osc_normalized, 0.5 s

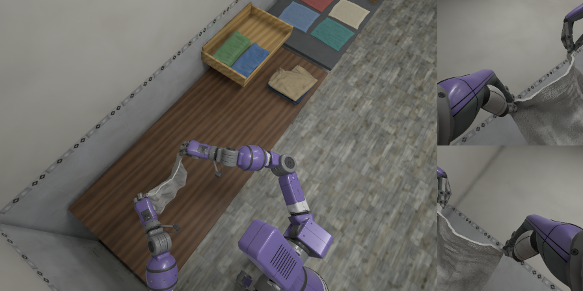R 700 -121 493, 66 26 -71, 65 27 71, 0, tips 15 44 123, 23 49 125, 7 47 125, -12 47 122. L 699 125 474, 65 -26 -71, -66 27 -70, 0, tips 17 -40 125, 23 -51 126, 6 -49 126, -12 -47 122. Base. Camera 312 146 1583, 24 -33 -91, -79 -61 2

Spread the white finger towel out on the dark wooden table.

[0.000, 0.000, 0.000, 0.000, 0.000, 0.000, 0.99, 0.000, 0.000, 0.000, 0.000, 0.000, 0.000, 0.000, 0.000, 0.000, 0.000, 0.000, 0.000, 0.000, 0.000, 0.000, 0.000, 0.000, 0.000, 1.00, 0.000, 0.000, 0.000, 0.000, 0.000, 0.000, 0.000, 0.000, 0.000, 0.000, 0.000, 0.000, 0.000, 0.000, 0.000]
